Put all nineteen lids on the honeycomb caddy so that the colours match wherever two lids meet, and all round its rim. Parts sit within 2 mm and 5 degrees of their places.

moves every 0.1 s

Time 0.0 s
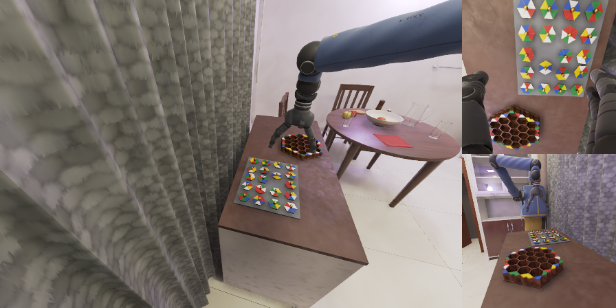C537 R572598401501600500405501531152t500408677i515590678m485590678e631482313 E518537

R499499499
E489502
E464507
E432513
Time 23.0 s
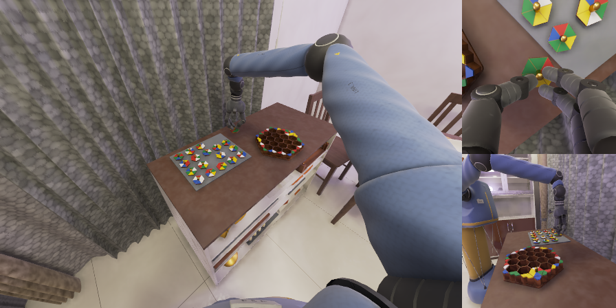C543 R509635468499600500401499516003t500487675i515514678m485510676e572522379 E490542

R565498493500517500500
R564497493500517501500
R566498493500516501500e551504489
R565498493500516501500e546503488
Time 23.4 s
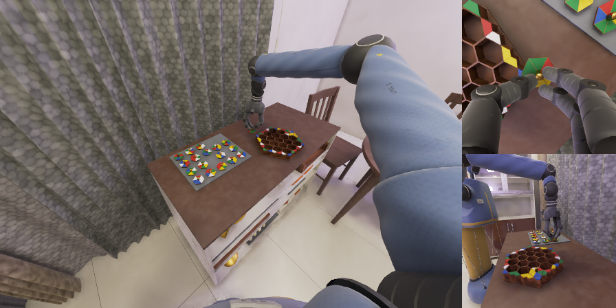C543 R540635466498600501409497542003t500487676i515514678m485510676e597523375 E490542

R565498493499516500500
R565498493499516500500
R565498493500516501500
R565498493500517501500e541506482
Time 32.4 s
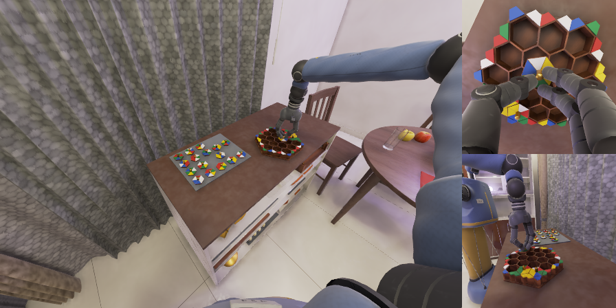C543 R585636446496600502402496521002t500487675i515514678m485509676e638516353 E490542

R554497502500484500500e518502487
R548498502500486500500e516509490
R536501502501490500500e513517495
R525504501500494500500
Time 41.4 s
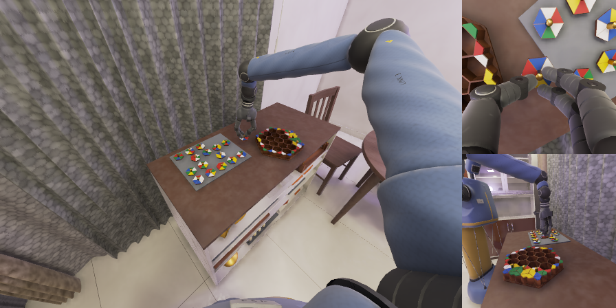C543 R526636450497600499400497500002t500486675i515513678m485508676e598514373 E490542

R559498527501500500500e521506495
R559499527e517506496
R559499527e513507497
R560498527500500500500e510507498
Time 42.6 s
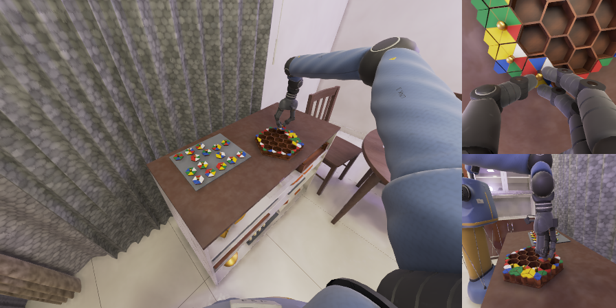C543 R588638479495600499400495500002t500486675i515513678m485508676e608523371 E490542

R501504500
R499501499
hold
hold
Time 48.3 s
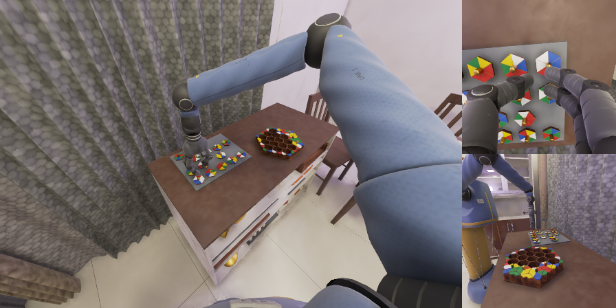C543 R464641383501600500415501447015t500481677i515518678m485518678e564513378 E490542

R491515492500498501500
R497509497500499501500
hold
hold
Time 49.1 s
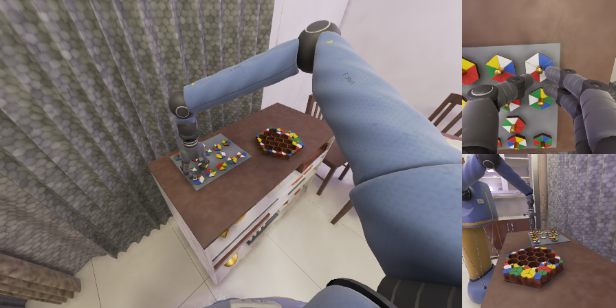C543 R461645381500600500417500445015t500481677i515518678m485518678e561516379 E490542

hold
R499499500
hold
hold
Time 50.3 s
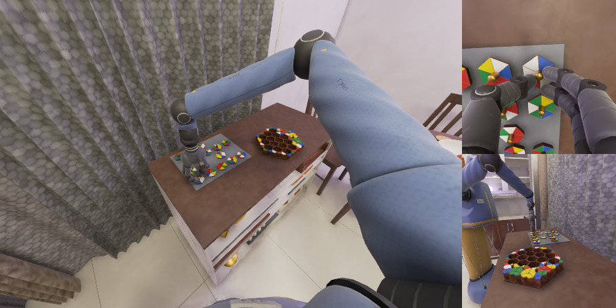C543 R461652381500600500417500445007t500485676i515514678m485514678e560520380 E490542

Rt500506497i500496498m500497498
R499497499
R500487499t500506498i500494498m500496499
R502475500500501500500i500493498e506484496
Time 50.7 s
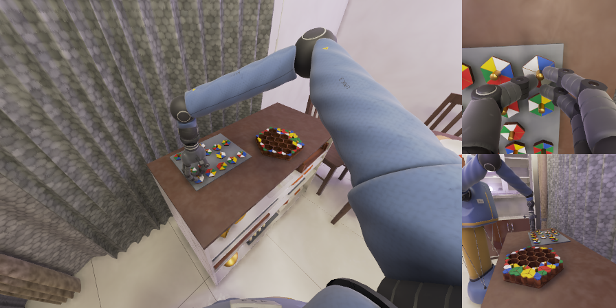C543 R462648381500600500416500445003t500488675i515515678m485511676e561519380 E490542

R511465506500506500500e515478494
R523462513500513500500
R537471523499519500500i500492497
R548485530499523500500
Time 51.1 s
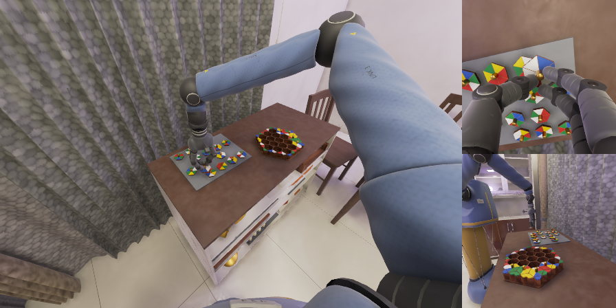C543 R473635389499600500407499463002t500488676i515515678m485509676e573511377 E490542

R552496533499525500500e550507495
R553499533500526500500e548506493
R552499533500526500500e547506491
R552498532500525500500e545508490
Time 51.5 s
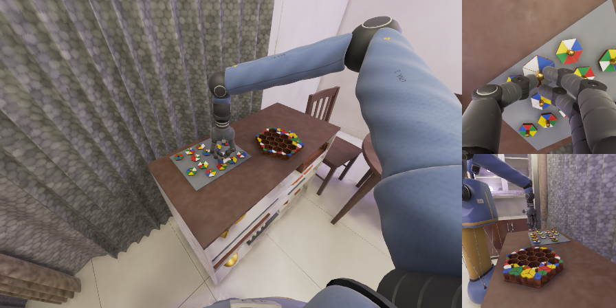C543 R493636401498600500400498496002t500488676i515514678m485509676e593514374 E490542

R552498532500525500500e541510490
R552498533500525500500e540509489
R553499533500525500500e538509488
R553499533501525500500e534508488
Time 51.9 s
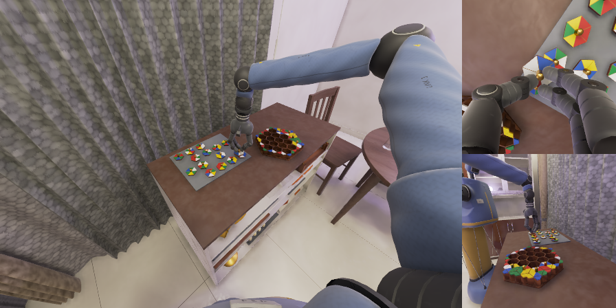C543 R518635417497600500407497536002t500488676i515514678m485509676e610517369 E490542

R552499532501525500500
R552498532501525500500
R552498532501525500500e524509490
R552498533501525500500e522507490
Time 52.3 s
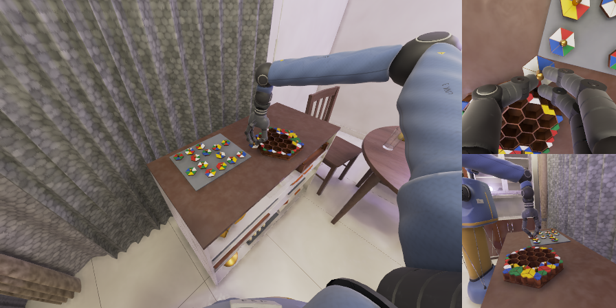C543 R540635431497600501426497567002t500488676i515514678m485509676e623520364 E490542

R552497533501525500500e518508492
R553498532501526500500e516509493
R553498532501526500500
R552499532501525499500
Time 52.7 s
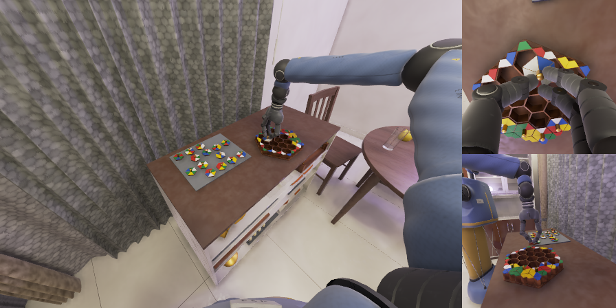C543 R563635445497600503456496590002t500488676i515514678m485509676e631523360 E490542

R552499533501525499500
R551499532501525499500e503509500
R548498530501524500500e500505501
R542497526502521500500
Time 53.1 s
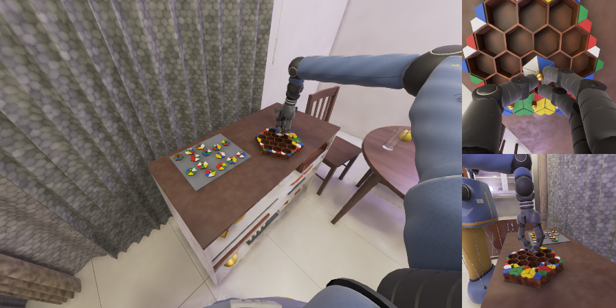C543 R584636459498600504490496599002t500488676i515514678m485509676e633526359 E490542

R532500520502515499500
R521503513501509499500
R509505506501504499500
R502505501
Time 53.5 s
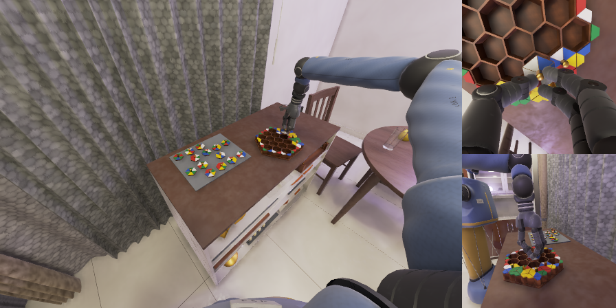C543 R592638464499600505502495600002t500488676i515514678m485509676e633528359 E490542

R499502499
hold
hold
hold
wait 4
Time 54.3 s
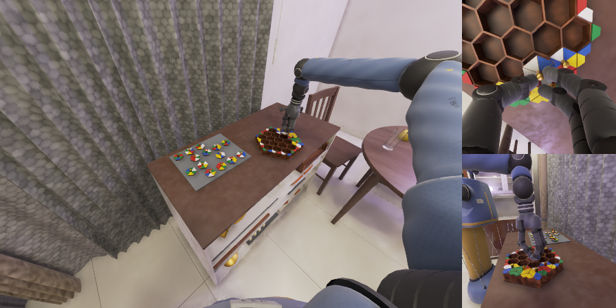C543 R592638464499600506502494600002t500488676i515514678m485509676e633529360 E490542

R498508497499501499500
R498518496498501499500
R498519497
R499512498t500503499i500494498
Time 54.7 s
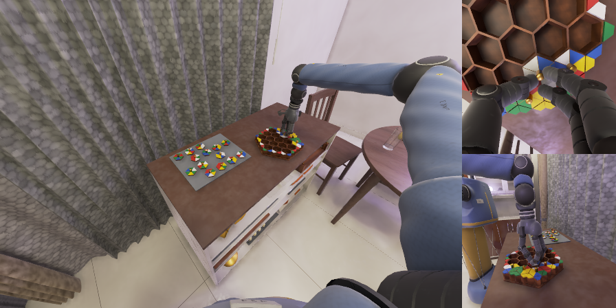C543 R592645463500600504503496600002t500488676i515514678m485509676e632532361 E490542

R499505498t500501499i500498499
R498502497t500499500i500501500m500501500
Rt500498500i500502500m500502500
Rt500497500i500503500m500504500
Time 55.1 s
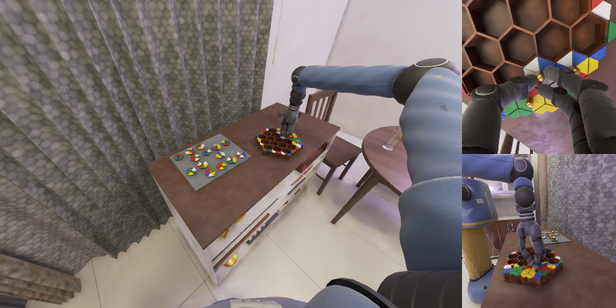C543 R591646463500600504503496600004t500487676i515516678m485510676e632533361 E490542

R499499499t500497500i500503500
Rt500497500
Rt500497500i500501500
hold
Rt500497501
R500499499
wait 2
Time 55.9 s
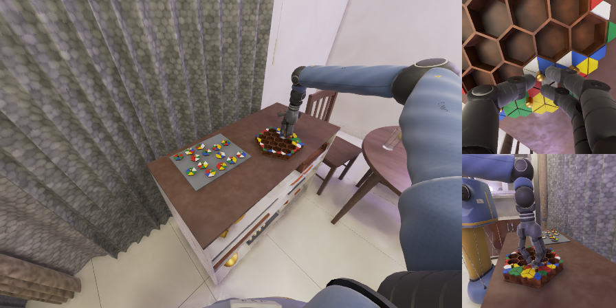C543 R592646463500600504503496600011t500483675i515519678m485513676e632533361 E490542

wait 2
R500489499
R498480498e496490501
R488475493m500502501
R475478487m500504502e494484501
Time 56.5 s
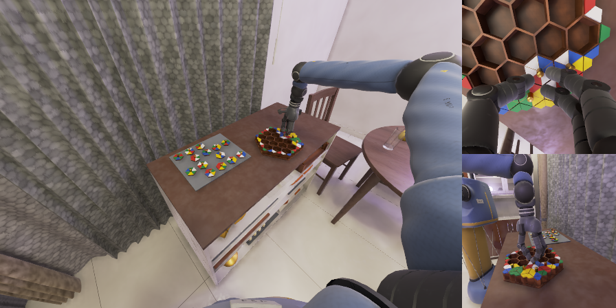C543 R590641462500600504503496600012t500481676i515519678m485513676e632529360 E490542

R459487479500497499500m500504502e490484503
R446494473500494500500t500499500m500504501e489490505
R439498470499490500500e487497507
R440498470499488500500e484497509
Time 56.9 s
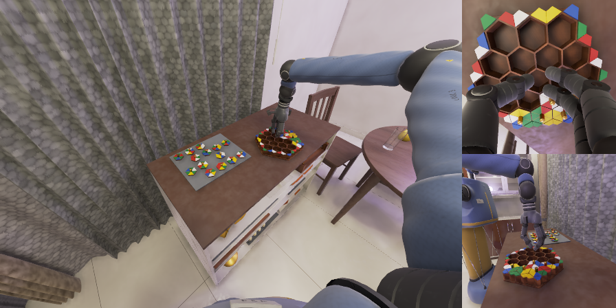C543 R570638452501600504495496600015t500481676i515519678m485518678e629523361 E490542

R439498470499488500500e480498511
R439498470499488501500e479498511
R440499470499487501500e477499512
R440498470499487500500e474499513
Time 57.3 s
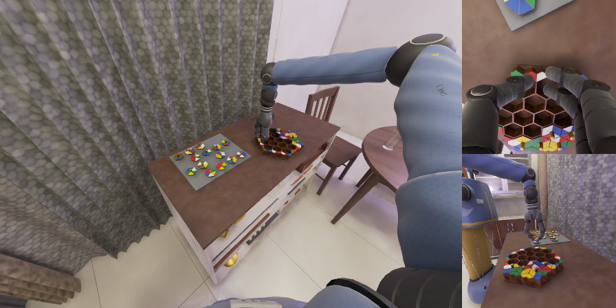C543 R545638440500600504476497597016t500481676i515519678m485518678e621521365 E490542

R440498470499487500500e471501514
R439499470499488500500e468500514
R440499470499488501500e467499513
R439498470499487501500e465499513
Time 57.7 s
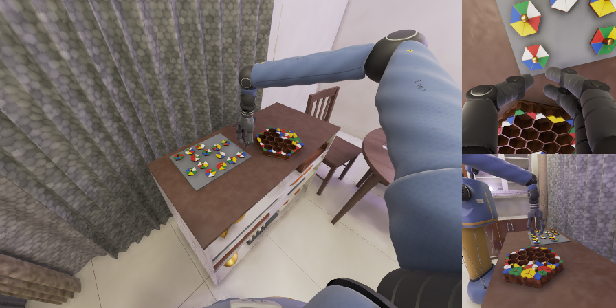C543 R520638428500600503459498591016t500481676i515519678m485518678e608519371 E490542

R440498470499487500500e462500513
R439499470499488500500e459500513
R440499470499488500500e458501512
R440498470499487500500e457499510
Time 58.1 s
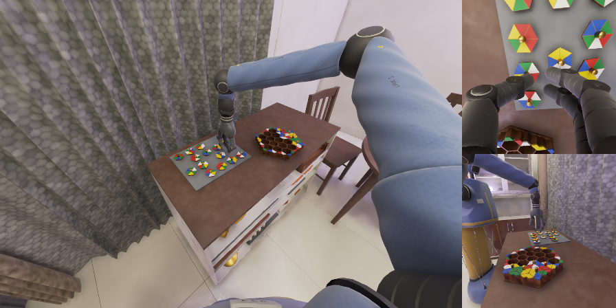C543 R498638418500600502445499584016t500481676i515519678m485518678e591518376 E490542

R440498470499487500500e454500509
R439499470500487500500e451502508
R439499470500488500500e450501506
R441501471499488500500e450502504
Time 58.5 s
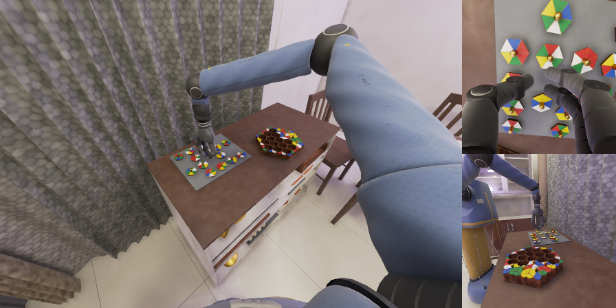C543 R470638404500600501429500570016t500481676i515519678m485518678e570517379 E490542

R449505475499488500500e455506503
R459512479500489500500e464511503
R475516487500492501500e476511502
R488515493500496501500e488511502
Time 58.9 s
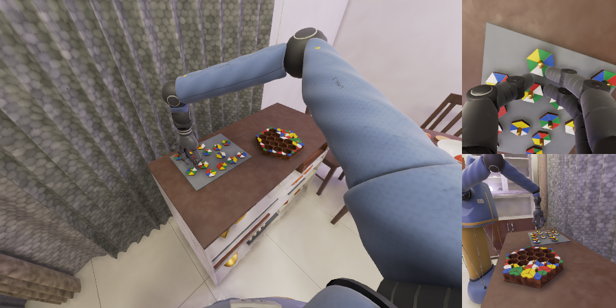C543 R453642395501600500419500559016t500481676i515519678m485518678e554520380 E490542

R497508498500498501500
hold
R500499499500500500500
R499499498
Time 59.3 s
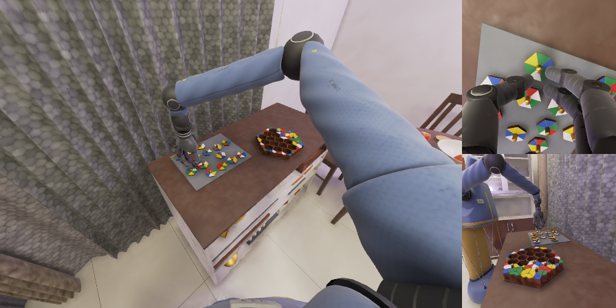C543 R452645395500600500418500557016t500481676i515519678m485518678e553521380 E490542

R499501498t500501501i500498500m500498501
R499507498t500502500i500497499m500499500
R500513498i500497500m500498500
R500515498
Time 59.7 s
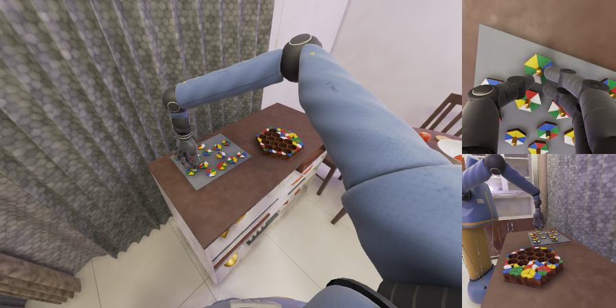C543 R452647395500600500418500557013t500482677i515517678m485517678e553523380 E490542

R499512499t500504499i500497499m500497499
R499506499t500501500i500499500m500499500
Rt500502499i500498499m500498499
Rt500504499i500496499m500497499
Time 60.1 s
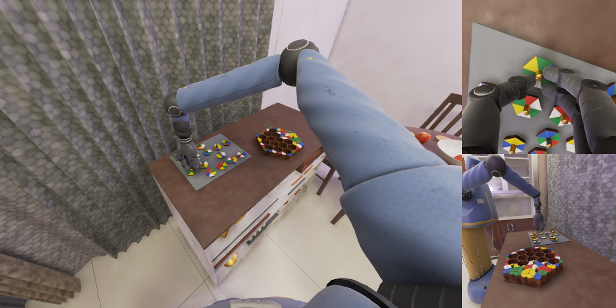C543 R452652395500600500418500557009t500484676i515515678m485516677e552526381 E490542

R500497499t500506497i500494498m500495498
R500487499t500506498m500496499
R503475501m500497499e504484497
R515464505500497500500
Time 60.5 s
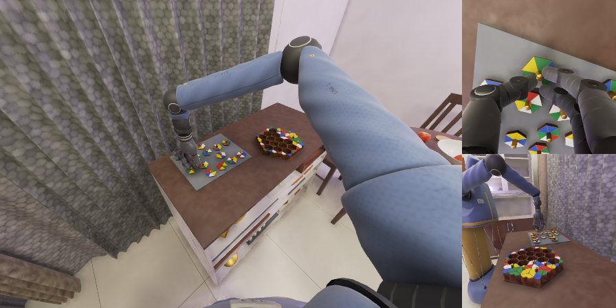C543 R452648395500600500418500557004t500487675i515514677m485511676e554522380 E490542

R530461510500493500500
R546472518500490501500i500494498m500499500
R556487522500488501500e549490495
R561497525500488500500e552492493
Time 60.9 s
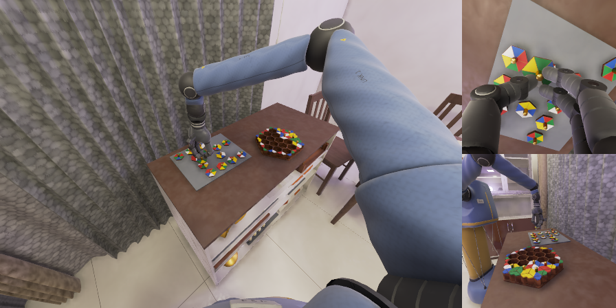C543 R470636402499600500411499546003t500487675i515514677m485510676e571514378 E490542

R561499525500487500500e550495492
R561499524500487500500e549498491
R561498524501488500500e548498489
R561498524501488500500e544499488
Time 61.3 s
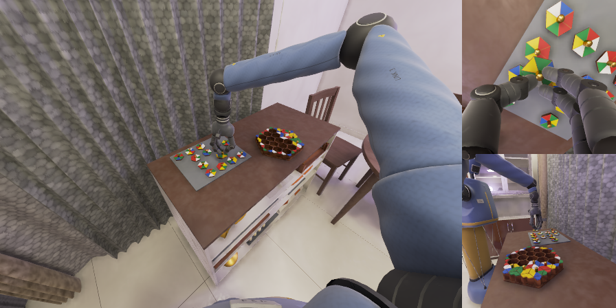C543 R496636413498600500404498529003t500487675i515514677m485510676e593512374 E490542

R561498524500487500500e542499487
R561498524500487500500e540499486
R561499524501488500500e537500486
R561499524501488500500e536500485
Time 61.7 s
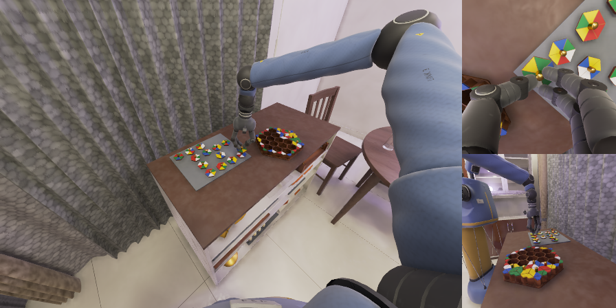C543 R522636423497600500401497511003t500487675i515514677m485510676e610511367 E490542

R561498525500487500500e531500486
R561499524500487500500e528501487
R561498525501487500500e525502488
R561498525501488500500e527512489
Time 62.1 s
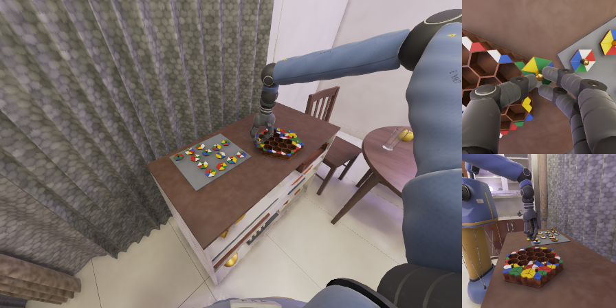C543 R545636433496600499400496494003t500487675i515514677m485510676e623510361 E490542

R561498524500488500500e524516491
R562499524500487500500
R561498524501487499500
R556498522501488499500
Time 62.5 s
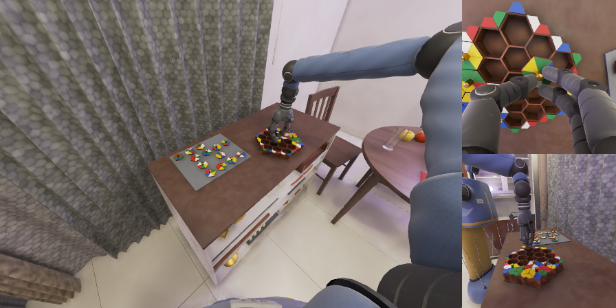C543 R571636443495600497403494476003t500487675i515514677m485510676e632514357 E490542

R549498520500489499500
R537500515500492500500
R525503510501495499500e502512502
R513505504501498499500e502515503
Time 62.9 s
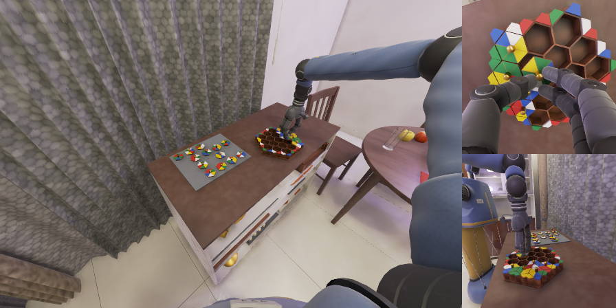C543 R591637452495600497408494462003t500487675i515514677m485510676e634517356 E490542

R503506500
R498503499
hold
hold
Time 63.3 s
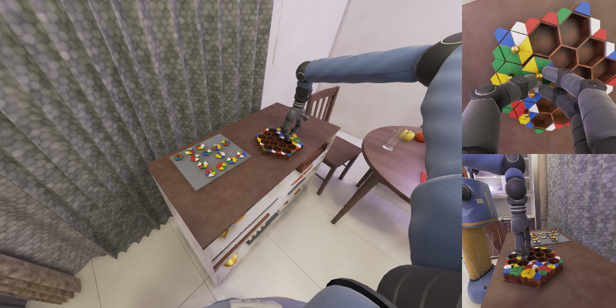C543 R592639452496600497408495462003t500487675i515514677m485510676e635519356 E490542

hold
R500507500499502498500
R500515501497504497500
R498517500
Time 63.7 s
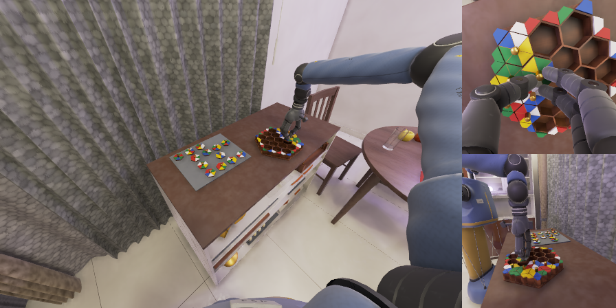C543 R592642453498600495407496465003t500487675i515514677m485510676e632521359 E490542

R498511499t500503499i500495498
R499506497t500501500i500498500
R499503497t500499500i500501500m500501500
Rt500498500i500502500m500503500
